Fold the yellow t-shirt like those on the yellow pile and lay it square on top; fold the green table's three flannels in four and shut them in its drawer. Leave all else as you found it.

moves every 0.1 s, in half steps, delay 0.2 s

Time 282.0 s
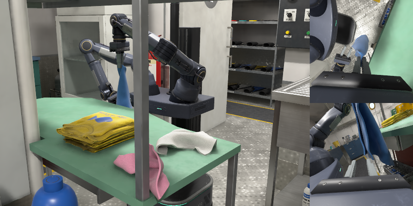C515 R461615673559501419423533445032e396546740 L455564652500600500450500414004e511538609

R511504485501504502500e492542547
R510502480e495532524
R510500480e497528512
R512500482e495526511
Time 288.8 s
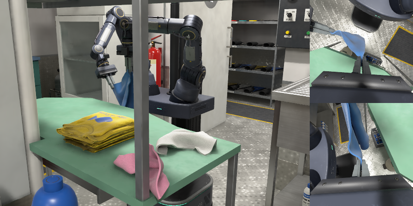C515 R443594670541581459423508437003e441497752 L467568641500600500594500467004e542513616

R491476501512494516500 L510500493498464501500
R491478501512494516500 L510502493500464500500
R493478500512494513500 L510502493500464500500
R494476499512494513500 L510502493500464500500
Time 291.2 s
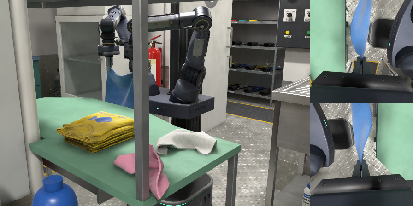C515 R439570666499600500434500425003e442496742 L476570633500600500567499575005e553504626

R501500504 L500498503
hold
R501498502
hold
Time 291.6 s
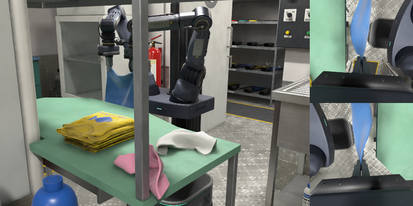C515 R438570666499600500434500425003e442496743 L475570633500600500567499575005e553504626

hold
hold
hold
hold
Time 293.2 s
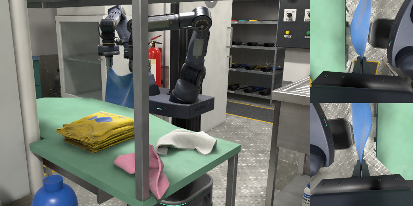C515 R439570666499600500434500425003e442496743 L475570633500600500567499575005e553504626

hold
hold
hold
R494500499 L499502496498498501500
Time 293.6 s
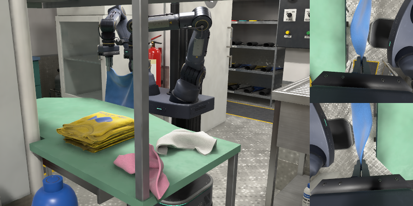C515 R439570666499600500434500425003e442496743 L475570633500600500567499575005e553504626

R488502497498498501500 L497504490
R482504496 L493506483497498502500
R480506492497498502500 L490506480
R475508489 L488508477496498505500
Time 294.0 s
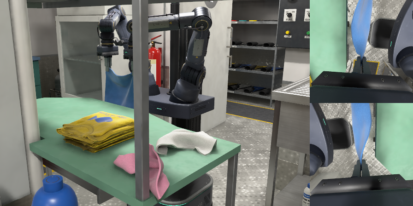C515 R437571665499600500434499425003e442496742 L475571632500600500566500575005e552504626

R471508484497500502500 L483510473496498505500
R470508480497500502500 L479510471495498504500
R467510475495498504500 L477510468
R468512469 L473510466497500502500
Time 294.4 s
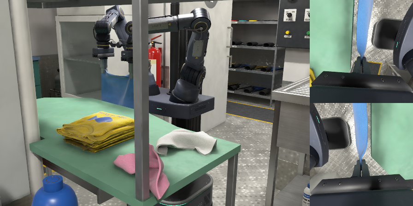C515 R430573662498600498434497425003e439498739 L470574625497600497565504576005e550506623

R469510468497500502500 L473510466495500504500
R469510468495500504500 L473510466
R472510468 L472508468498500504500
R471510467498500504500 L471510467496500505500e478522479
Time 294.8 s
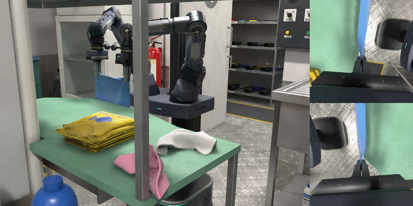C515 R422576654496600495435494424003e435500733 L464576617496600495565507576005e545509619

R470510465498500504500 L471510464495500504500
R470510465495500504500 L473508466497500502500
R468508466495500504500 L471508467497500502500
R469506468495500504500 L471508467495500504500
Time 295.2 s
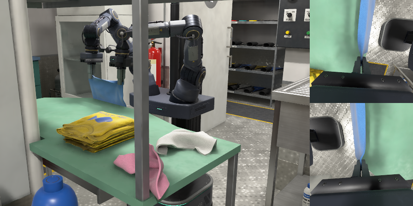C515 R416578646494600493435491424003e431503726 L457578609493600493565510575005e539514616

R471506467 L471506467495500504500
R471504467498500504500 L473502466495500504500
R470504465496500505500 L473502466
R470504465 L471504467497500502500
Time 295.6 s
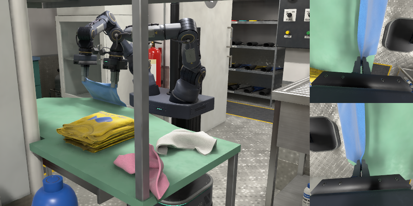C515 R409580639492599491435488425003e428507720 L450580602491599490565513575005e534517613

R471504467495500504500 L472504468495500504500
R473502470 L476502470
R476500473498500504500 L477500472495498504500
R479502478498500504500 L481502477
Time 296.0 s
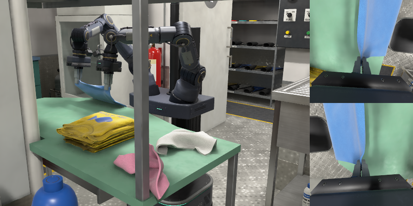C515 R402581631491599488436485425003e426511714 L444581595490599489565515575005e528521612

R484502482497500502500 L484502482
R488500487 L488500487498500501500
R490500490 L492500489
L496498495498500501500
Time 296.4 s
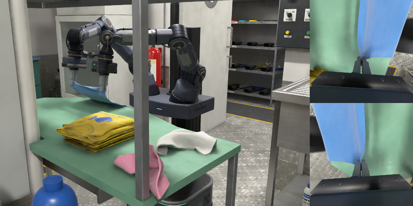C515 R398581627489599487436483425003e425514710 L440582590489599487564517575005e524524612

R499498498
hold
hold
hold
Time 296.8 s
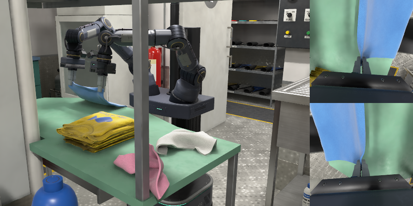C515 R397581626489599487436483425003e425514709 L439582589489598487564518575005e523524612

hold
hold
hold
hold
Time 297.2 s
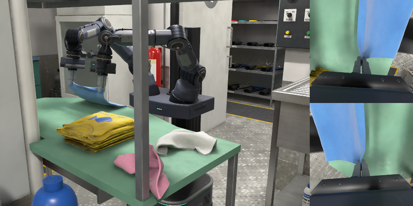C515 R397581626489599487436483425003e425514709 L439582589489598487564518575005e523524612

hold
hold
hold
hold
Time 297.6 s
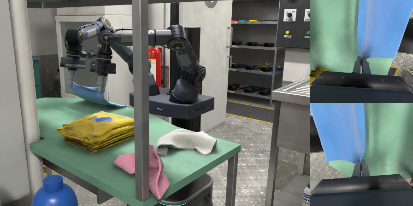C515 R397581626489599487436483425003e425514709 L439582589489598487564518575005e523524612

hold
hold
hold
hold
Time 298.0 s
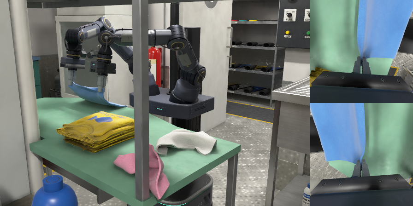C515 R397581626489599487436483425003e425514709 L439582589489598487564518575005e523524612

hold
hold
R497500500498500501500 L498498497498500501500
R494500495 L495498494
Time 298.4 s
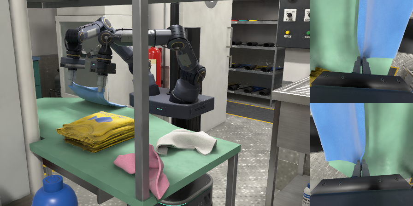C515 R397581626489599487436483425003e425514709 L439582589489598487564518575005e523524612

R491498491498500504500 L492498489497502502500
R489498488498500504500 L491498487e490514493
R489498488497500502500 L491498487497500502500
R489498488497500502500 L489500485
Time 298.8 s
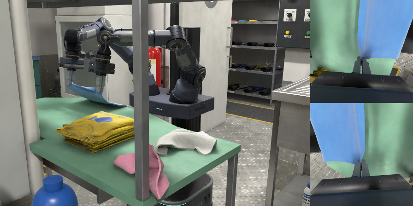C515 R396581624488598486436481426003e424515708 L438581587488598485564519574005e522524612

R490498490 L490498490
R493498493500500503500 L494498492498500501500
hold
hold
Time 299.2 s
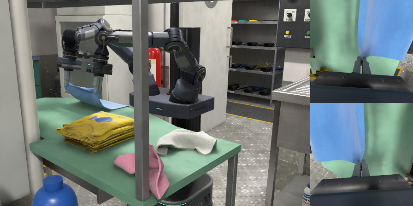C515 R393582621487598484436480426003e424517706 L435582585487598485564520574005e520527611

R501498502 L501496502498500501500
hold
hold
R504498505497500502500 L505498504497500502500
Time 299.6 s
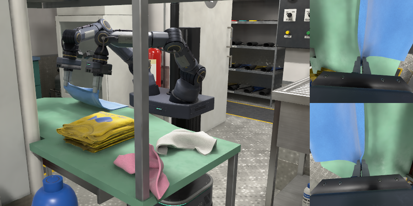C515 R393581621486598484436479426003e424517705 L435581584486598484564521574005e520527611

R507498510495500504500 L509498509496500505500
R511496512494500505500 L511496512495500506500
R512494513491502509500 L512496513492500506500
R514496519490502510500 L516496518490500507500
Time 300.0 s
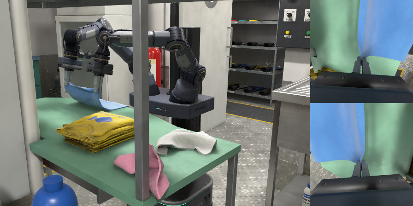C515 R394581622485597482437476426003e424516707 L436581585484597482564524573005e522526611

R518494521489500508500 L518494521490500510500
R519494523487500509500 L519492523487500512500
R519494523487500512500 L521494522485500511500
R520498525485500513500 L523498525487500512500
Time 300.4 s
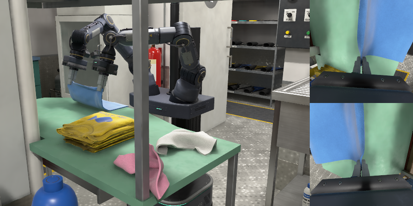C515 R397580626477594473438465430003e428508717 L439580590477594474561535571005e531519613

R522500526485500513500 L523500525485500513500
R522504526485500513500 L522504526483500515500
R522506526485500513500 L523508525483500515500
R520508525485500513500 L522508524484500512500
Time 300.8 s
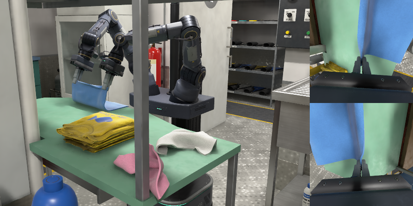C515 R402581632468587463443451435003e433502726 L444581595467587463557549566005e540512617

R520508525483500515500 L520508525484500512500
R520510525483500515500 L520508525485500513500e520484518
R520508525485500513500 L522508524485500513500
R520510525485500513500 L522510524483500515500
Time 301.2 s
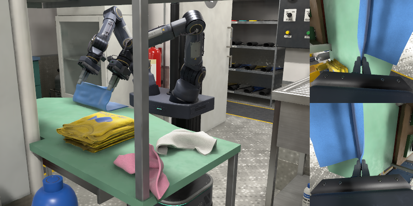C515 R406583636460579454448439440003e438499731 L448583599460580454552560560005e544508621

R522512526485500513500 L523512525483500515500
R520516525485502513500 L522516524484500512500
R519518523483502515500 L521518522484500512500
R516520523483500515500 L520520520485500513500
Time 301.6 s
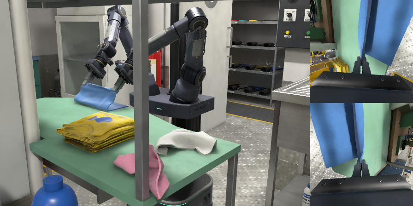C515 R410586641453569446454428448003e443496734 L453586605452569446545572552005e547505625

R518520521483500515500 L521522522483500515500
R518520521483500515500 L519522523483498515500
R518520521483500515500 L518520521483498515500
R518520521484500512500 L518520519484500512500
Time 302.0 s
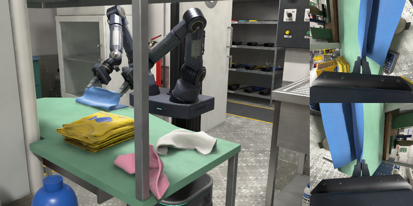C515 R415591647445555437464417458003e441497732 L457591610445555437536583542005e543506624

R518520519484502512500 L518522519485500511500
R516520518487502512500 L515520517487500512500
R512518516488502511500 L512518513488502511500
R511516515490502510500 L511516512489502508500
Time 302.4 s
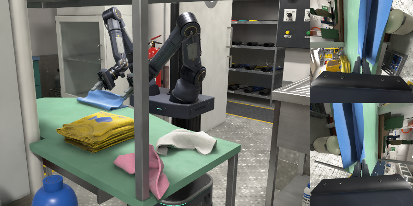C515 R419596651441543432472410468003e436501722 L461596614440543432528590532004e534512619

R509514513493502507500 L510512510490500507500
R508512511494502505500 L507510510494500505500
R506508508494500505500 L506508508495500504500
R504502505
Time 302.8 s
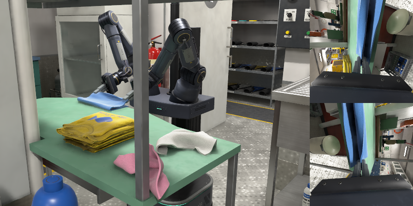C515 R421599653438536430476407473003e433506715 L463599616438536431524593527004e528517616

hold
hold
hold
hold
hold
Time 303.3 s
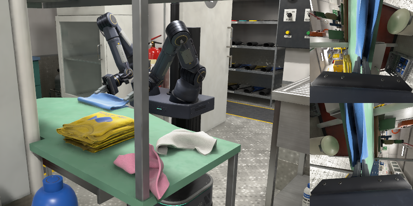C515 R421600653438534429477406475003e432508711 L463600616437534430523594525004e525519615

L503500500
hold
L503498500498500501500
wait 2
L498498497
L494498492
L493496490
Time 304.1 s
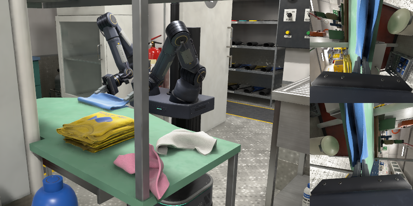C515 R421600653438534429477406475003e432508711 L463600616437534430523594525004e525519615

L493496493
hold
L500498500
hold
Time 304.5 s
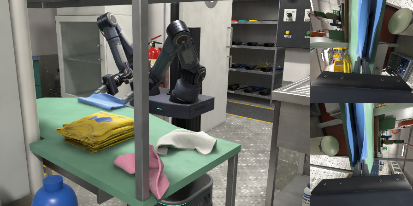C515 R421600653438534429477406475003e432508711 L461599614437534430523594525004e526519614

hold
R500492500500502500529 L500492500500500500528
R499486498 L499486498
R498480497 L498482497
R496482498 L498482497
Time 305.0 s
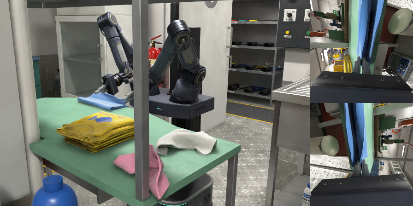C515 R421599653437534430477406475003e432507712 L461598614437534430523594525004e527518615

L499488498
hold
hold
hold
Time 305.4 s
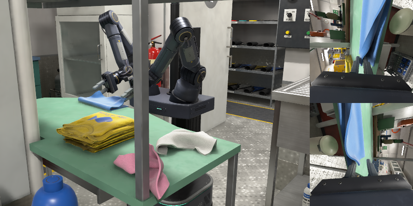C515 R420596653437534430477406475032e433505715 L460596613437534430523594525019e530516616

hold
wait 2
R511498512 L511502512
R521498522 L521504522
R530498530 L530506530
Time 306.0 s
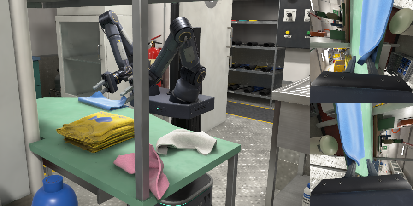C515 R421596653437534430477406475032e433505715 L461596613437534430523594525032e530516616

R533500538 L536510536502500499500
R527498540506500495500 L537506530506500495500e506496501
R516494535515500489503 L536498519512500489503
R506488533520500483500 L537488503518498484500
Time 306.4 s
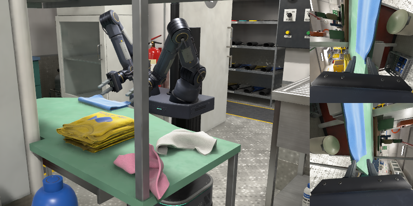C515 R427596661438536431476407473032e436503716 L468598620437536431525593527032e527516617

R499486533525500480505 L535482494523498481504
R496484532526500478500 L533480491525500477500
R495484531525498480500 L531480492525500477500
R496484528524498478500 L530480493525500480500
